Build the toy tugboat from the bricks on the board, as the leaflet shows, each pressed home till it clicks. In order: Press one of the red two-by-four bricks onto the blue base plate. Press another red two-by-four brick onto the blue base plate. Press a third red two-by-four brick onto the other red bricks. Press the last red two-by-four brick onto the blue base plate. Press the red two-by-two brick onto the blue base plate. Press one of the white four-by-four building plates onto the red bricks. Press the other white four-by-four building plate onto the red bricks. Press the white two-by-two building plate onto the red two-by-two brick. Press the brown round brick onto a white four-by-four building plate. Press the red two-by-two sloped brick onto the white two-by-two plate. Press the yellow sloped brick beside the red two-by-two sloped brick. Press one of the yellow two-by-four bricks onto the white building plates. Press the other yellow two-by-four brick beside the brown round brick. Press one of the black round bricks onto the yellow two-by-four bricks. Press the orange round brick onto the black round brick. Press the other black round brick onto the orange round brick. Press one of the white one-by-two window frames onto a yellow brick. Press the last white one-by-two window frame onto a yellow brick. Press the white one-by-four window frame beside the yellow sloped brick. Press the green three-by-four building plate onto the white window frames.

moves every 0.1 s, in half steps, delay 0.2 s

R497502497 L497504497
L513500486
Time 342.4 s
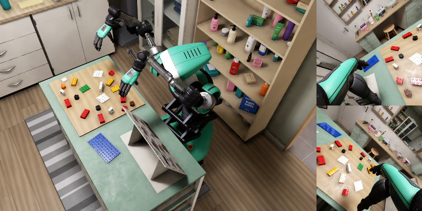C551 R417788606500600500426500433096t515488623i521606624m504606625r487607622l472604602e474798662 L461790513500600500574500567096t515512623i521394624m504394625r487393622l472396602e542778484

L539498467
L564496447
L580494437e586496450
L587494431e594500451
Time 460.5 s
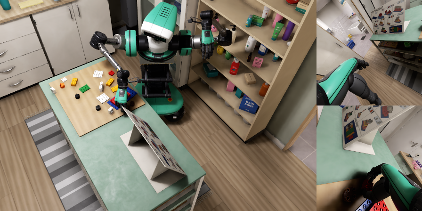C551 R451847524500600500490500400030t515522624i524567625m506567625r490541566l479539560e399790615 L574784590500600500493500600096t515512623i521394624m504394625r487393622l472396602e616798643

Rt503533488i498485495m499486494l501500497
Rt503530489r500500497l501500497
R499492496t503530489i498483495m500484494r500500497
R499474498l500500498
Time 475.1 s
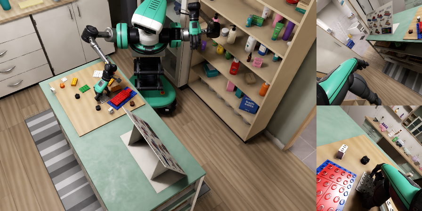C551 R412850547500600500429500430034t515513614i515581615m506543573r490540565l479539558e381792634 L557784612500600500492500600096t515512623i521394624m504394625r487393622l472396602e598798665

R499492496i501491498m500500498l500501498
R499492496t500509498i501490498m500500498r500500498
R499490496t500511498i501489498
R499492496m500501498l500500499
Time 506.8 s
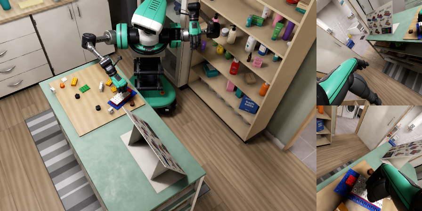C551 R446835551502600505578502437000t524547582i516552626m506544579r490540571l476538565e379803629 L556784612500600500492500600096t515512623i521394624m504394625r487393622l472396602e598798665

R501506504489500491500t499499498
R501506512479500483500
R502510516476502482500
R504516515481502482500
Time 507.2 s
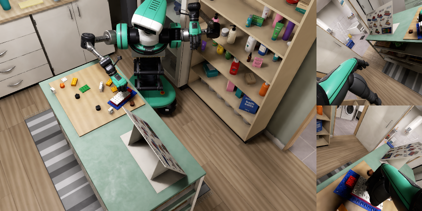C551 R447835552506600499578495437000t521544580i518549625m506543575r490540567l478538560e377804631 L557784612500600500492500600096t515512623i521394624m504394625r487393622l472396602e598798665

R502524508489500491500
R500532500
R499540496
R496546495
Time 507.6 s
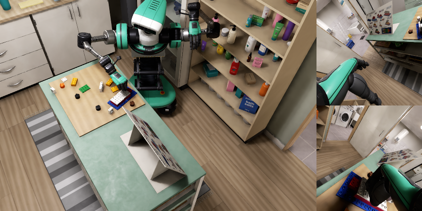C551 R448838555515598487576480438000t521544580i518548625m506543575r490540567l478538559e369809638 L556784612500600500492500600096t515512623i521394624m504394625r487393622l472396602e598798665

R495548497502500499500
R495552495i499501500
hold
R496548493
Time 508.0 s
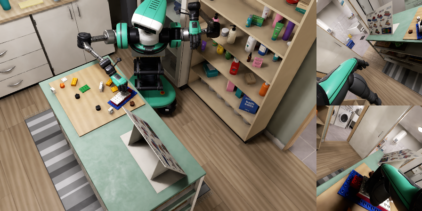C551 R448841555517597484575477438000t521544580i518548625m506543575r490540567l478538559e368810639 L557784613500600499492501600096t515512623i521394624m504394625r487393622l472396602e598798665

R496528493i500501500e506498492
R496506495i500501500e509488493
R496490495
R493480491
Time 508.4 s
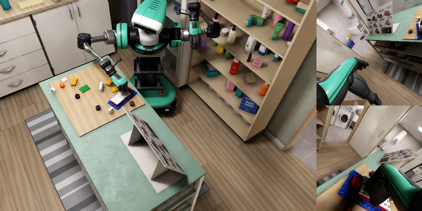C551 R448841555517598486576478438000t521544580i517547624m506543575r490540567l478538559e367811639 L557785612500600500492500600096t515512623i521394624m504394625r487393622l472396602e598798665

R478480473i500501500
R465494456i500501500
R472512464
R489522482i500501500
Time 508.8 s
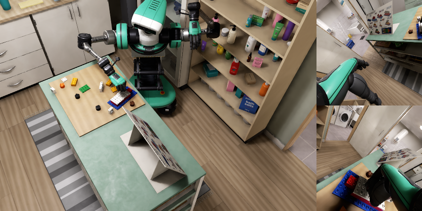C551 R445837551516598487576480438000t521544580i518545624m506543575r490540567l478538559e369810637 L556784612500600500492501600096t515512623i521394624m504394625r487393622l472396602e598798665

R496532495
R497542497
R497546497i500501500
R497552497
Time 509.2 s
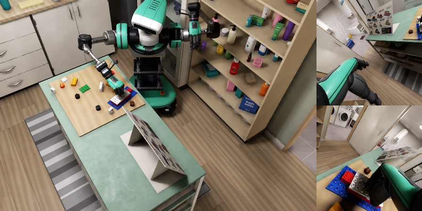C551 R443840548516598486576479438000t521544580i518545623m506543575r490540567l478538559e369811636 L557784612500600500492500600096t515512623i521394624m504394625r487393622l472396602e598798665

R497554497
R497546497i499502501
R497530497
R497514497i499503501
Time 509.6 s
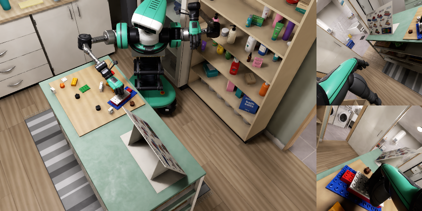C551 R443841548517597484575477438000t521543580i518545623m506543575r490540567l478538559e369812636 L557784613500600499492501600096t515512623i521394624m504394625r487393622l472396602e598798665

R498512494i499505501
R499512496
hold
hold
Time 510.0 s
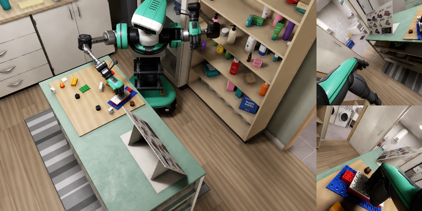C551 R443841548516598487576479438000t521544580i518546624m506543575r490540567l478538559e369811636 L556785612500600500492500600096t515512623i521394624m504394625r487393622l472396602e598798665

R499500496i499506502
R499488496
R499482496
R498486499i500499500
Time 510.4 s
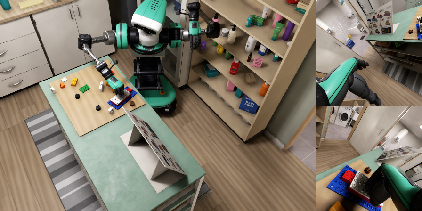C551 R443841548516598487576480438000t521544580i517549625m506543575r490540567l478538559e369811636 L556784612501600500492500600096t515512623i521394624m504394625r487393622l472396602e598798665

R497496518i501497499
R493504533i501496499
R494512524
R496516507
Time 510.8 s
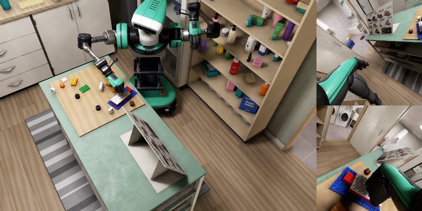C551 R443838551515598487576480438000t521544580i517549625m506543575r490540567l478538559e369810637 L556784612500600500492500600096t515512623i521394624m504394625r487393622l472396602e598798665

R499522498
R499524496
R495518495
R492508494
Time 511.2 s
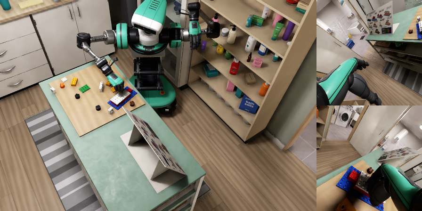C551 R443840554515598487576480438000t521544580i518548625m506543575r490540567l478538559e366811640 L556784612500600500492500600096t515512623i521394624m504394625r487393622l472396602e598798665

R495508491
R501508489
R501508496i499500500
R498508501
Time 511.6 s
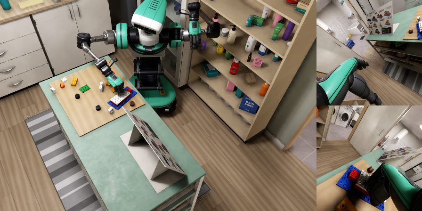C551 R442841554516598487576480438000t521544580i518547624m506543575r490540567l478538559e366811640 L556784612500600500492500600096t515512623i521394624m504394625r487393622l472396602e598798665

R495508497
R496508493i499501500
R500508494
R503510495
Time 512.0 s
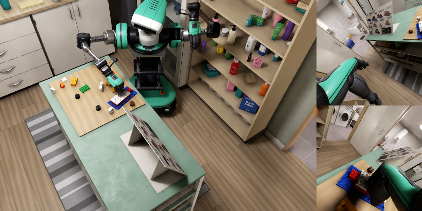C551 R442841554516598487576479438000t521544580i517548625m506543575r490540567l478538559e366811640 L556784612500600500492500600096t515512623i521394624m504394625r487393622l472396602e598798665

R501522498
R498536499i499503501e498504501
R496546499
R497556497i499503501
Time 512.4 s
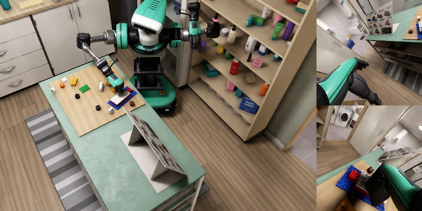C551 R442841554516598486575478438000t521544580i518546624m506543575r490540567l478538559e366811640 L556784612500600500492500600096t515512623i521394624m504394625r487393622l472396602e598798665

R499558496i499503501
R499554496
R499532496i499504501
R499508496
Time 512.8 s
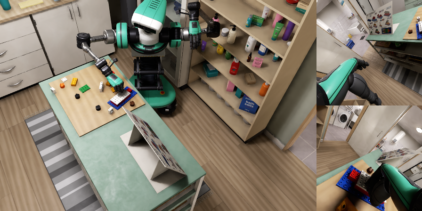C551 R442841554518597484575476438000t521544580i517547624m506543575r490540567l478538559e365813641 L556784613500600499492501600096t515512623i521394624m504394625r487393622l472396602e598798665

R500490494
R504478493i499504501
R523480479
R540496464i500502501
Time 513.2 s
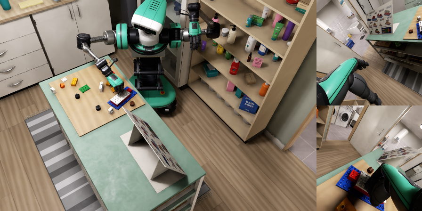C551 R443840553516598487576480438000t521544580i517547624m506543575r490540567l478538559e366812640 L557785611500600500492500600096t515512623i521394624m504394625r487393622l472396602e598798665

R531512471i500501500
R510520485i500499500
R498534494i500499500
R495548497
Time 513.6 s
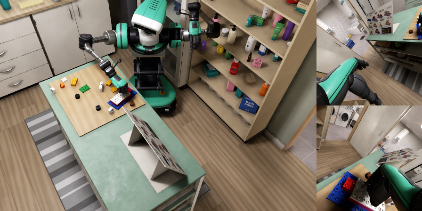C551 R449839549515598487576480438000t521544580i517548625m506543575r490540567l478538559e371809634 L557784612500600500492500600096t515512623i521394624m504394625r487393622l472396602e598798665

R497548497
R497556497
R496558495i500501500
R496554495
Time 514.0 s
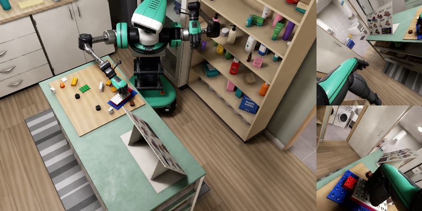C551 R449841549517597484575477438000t521544580i517547624m506543575r490540567l478538559e371810635 L556784613500600499492501600096t515512623i521394624m504394625r487393622l472396602e598797665

R496538495i500501500
R497520497
R497516497
hold
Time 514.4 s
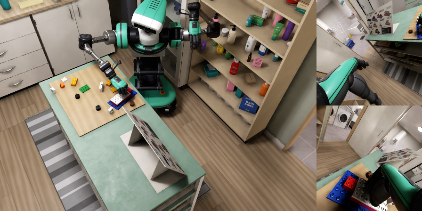C551 R449841549517597485575477438000t521544580i517547624m506543575r490540567l478538559e371810635 L557785612500600500492500600096t515512623i521394624m504394625r487393622l472396602e599798665

hold
hold
R497508497
R497502497i500502501
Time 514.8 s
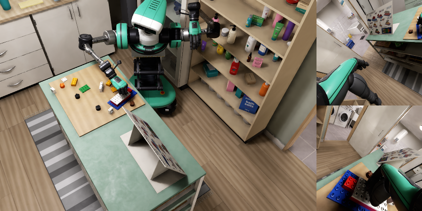C551 R449841549516598486576479438000t521544580i517547624m506543575r490540567l478538559e371810635 L557784612500600500492500600096t515512623i521394624m504394625r487393622l472396602e598798665

R497498497
R497494497i499504501
R499484496i500501500
R498474494
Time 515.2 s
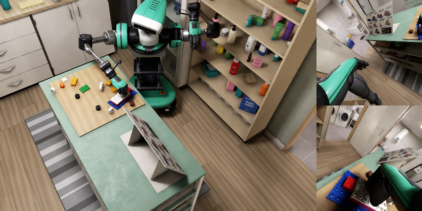C551 R449840549516598487576480438000t521544580i517548625m506543575r490540567l478538559e371809635 L556784612500600500492500600096t515512623i521394624m504394625r487393622l472396602e598798665

R498474494e510482497
R499480496i499502501e508486498
R497492497i499502501
R497498497
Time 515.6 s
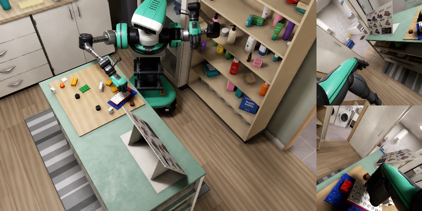C551 R449835549516598487576480438000t521544580i518546624m506543575r490540567l478538559e372808634 L556784612500600500492500600096t515512623i521394624m504394625r487393622l472396602e598798665

hold
hold
hold
hold
R499506496
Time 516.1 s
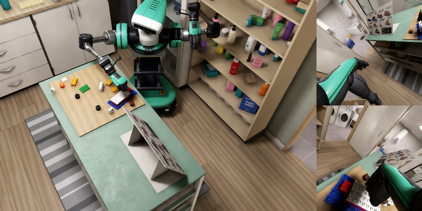C551 R449833549516598487576480438000t521544580i517547624m506543575r490540567l478538559e372808634 L556784612500600500492500600096t515512623i521394624m504394625r487393622l472396602e598798665

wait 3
Rt500500502i500504501
Rt499499515i498518504
Rt497483537i497536504
Rt495455541i498546501
Rt496450527i500541497l501501500
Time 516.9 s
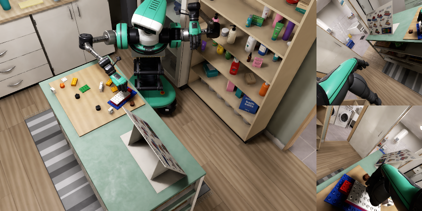C551 R449834549515598487576480438000t521544589i516555627m506543575r490540567l478538559e372808634 L556784612500600500492500600096t515512623i521394624m504394625r487393622l472396602e598798665

R498504494t497462508i500529495
Rt499481498
R499504496
Rt500496499
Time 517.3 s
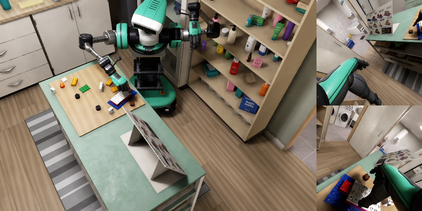C551 R449834549515598487576480438065t515493624i515602625m506543575r490540567l478539559e372808634 L556784612500600500492500600096t515512623i521394624m504394625r487393622l472396602e598798665

hold
R495504497t500506501i500499500
R474504505t500513502i500493502
R446504515502500501500t500512501i500488502
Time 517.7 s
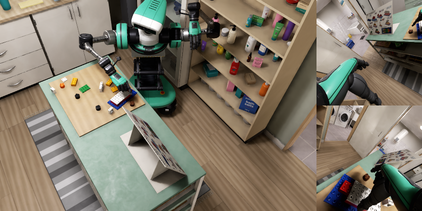C551 R449834549515598487576480438072t515488623i515606624m506543575r490540567l479539559e372808634 L556784612500600500492500600096t515512623i521394624m504394625r487393622l472396602e598798665

R415502523503500503500t500510499i500484498
R393502532505500505500t500509493i500488495
R381504535505502505500t500512486i500490488
R379504535505502505500t500511484i501489485
